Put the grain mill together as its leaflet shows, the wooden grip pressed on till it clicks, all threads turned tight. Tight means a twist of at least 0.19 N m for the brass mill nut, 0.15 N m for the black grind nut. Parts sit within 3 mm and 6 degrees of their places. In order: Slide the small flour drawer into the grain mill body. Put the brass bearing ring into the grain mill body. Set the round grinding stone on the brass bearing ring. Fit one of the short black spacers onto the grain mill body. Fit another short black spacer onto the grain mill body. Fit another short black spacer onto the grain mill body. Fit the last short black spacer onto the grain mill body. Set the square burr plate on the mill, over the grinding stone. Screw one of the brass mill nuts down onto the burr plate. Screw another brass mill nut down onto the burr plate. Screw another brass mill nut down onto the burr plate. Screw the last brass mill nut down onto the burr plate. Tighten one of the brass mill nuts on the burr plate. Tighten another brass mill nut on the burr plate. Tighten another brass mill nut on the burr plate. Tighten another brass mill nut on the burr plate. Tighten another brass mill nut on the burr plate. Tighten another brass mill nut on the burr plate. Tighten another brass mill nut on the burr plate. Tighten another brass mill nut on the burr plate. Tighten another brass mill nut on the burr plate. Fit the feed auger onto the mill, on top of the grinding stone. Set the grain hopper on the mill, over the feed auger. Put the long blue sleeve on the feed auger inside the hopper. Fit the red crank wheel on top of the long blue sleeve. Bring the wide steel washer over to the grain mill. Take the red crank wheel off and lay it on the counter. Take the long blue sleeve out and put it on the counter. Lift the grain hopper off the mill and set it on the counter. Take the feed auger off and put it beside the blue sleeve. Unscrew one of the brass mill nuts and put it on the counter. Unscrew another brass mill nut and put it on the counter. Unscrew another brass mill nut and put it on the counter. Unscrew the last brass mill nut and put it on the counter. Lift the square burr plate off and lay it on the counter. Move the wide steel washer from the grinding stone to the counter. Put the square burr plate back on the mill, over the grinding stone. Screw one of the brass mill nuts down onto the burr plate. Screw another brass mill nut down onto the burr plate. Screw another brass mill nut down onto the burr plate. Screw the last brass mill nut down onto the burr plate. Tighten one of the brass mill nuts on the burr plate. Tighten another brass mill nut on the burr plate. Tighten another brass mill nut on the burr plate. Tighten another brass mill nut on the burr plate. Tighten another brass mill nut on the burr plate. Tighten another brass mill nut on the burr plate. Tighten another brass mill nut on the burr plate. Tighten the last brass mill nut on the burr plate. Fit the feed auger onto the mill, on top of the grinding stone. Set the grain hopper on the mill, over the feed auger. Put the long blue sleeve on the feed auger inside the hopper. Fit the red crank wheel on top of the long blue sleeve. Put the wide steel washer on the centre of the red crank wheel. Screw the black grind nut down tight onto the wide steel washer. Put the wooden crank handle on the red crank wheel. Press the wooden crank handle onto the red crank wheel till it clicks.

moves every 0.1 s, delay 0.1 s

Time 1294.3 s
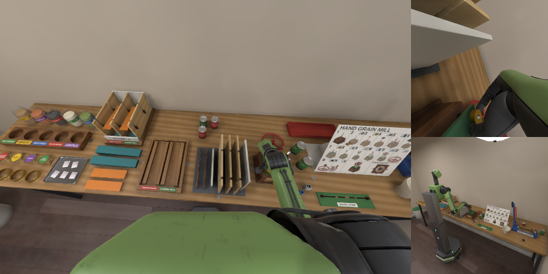C558 R585669332549586515471500596011t515528624i515566626m506543574r490540566e579629230 E500558

Rt501511497i502487496m500501499r500500499
Rt502523491i504475490m500500497r500500497
R500500500500501500500t504532486i506466484
R500500501499506504500m500500497r500500497
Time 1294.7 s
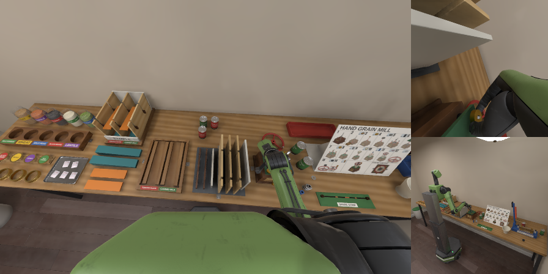C558 R585669332549586515471500596008t515531624i515563625m506543572r490540564e579629229 E500558

R501499502498512508500t504532486m500500497r500500497
R501499502498515509500m500500497r500500497
R501499502499515509500m500500497r500500497
R501499502499515509500
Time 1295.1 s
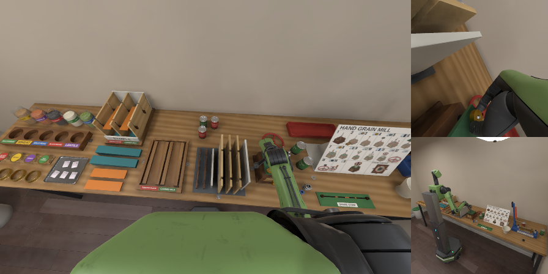C558 R585669332541591505487500599007t515531624i516562625m506544569r490540561e579629233 E500558

R502499501500516509500m500500497r500501497
R502499501500516509500
R502499501501516509500m500500497r500501498
R502499501501515509500
